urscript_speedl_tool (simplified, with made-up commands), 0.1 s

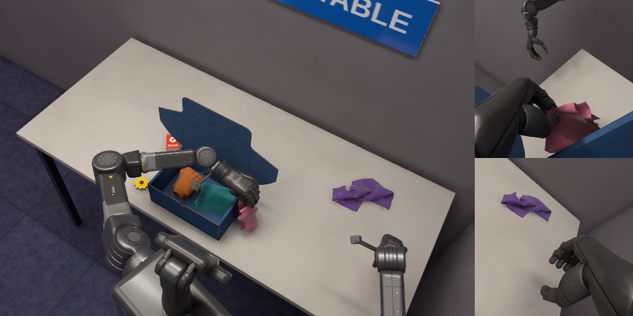R 490 1320 605, 0 100 0, 53 0 85, 40, tips 15 19 124, 21 74 125, 4 74 125, -12 75 122, -28 77 110. L 95 1359 807, 38 91 -15, -77 40 49, 0, tips 15 -46 121, 17 -59 125, 4 -54 124, -13 -51 122, -28 -54 109. Base. Camera 2297, 3 81 59, 100 -4 0

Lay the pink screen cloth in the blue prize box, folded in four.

right: speedl(in_tool([0.000, 0.000, 0.000, 0.00, 0.00, 0.00]), a=5)
right: rq_move(150)
right: set_thumb([0.000, 0.000, 0.000])
right: set_index([0.000, 0.000, 0.000])
right: set_middle([0.000, 0.000, 0.000])
right: set_ring([0.000, 0.000, 0.000])
right: set_little([0.000, 0.000, 0.000])
left: speedl(in_tool([-0.001, 0.068, -0.025, 0.00, 0.00, 0.00]), a=5)
left: rq_move(255)
left: set_thumb([0.000, 0.000, 0.000])
left: set_index([0.000, 0.000, 0.000])
left: set_middle([0.000, 0.000, 0.000])
left: set_ring([0.000, 0.000, 0.000])
left: set_little([0.000, 0.000, 0.000])
set_base([0.000, 0.000, 0.00])
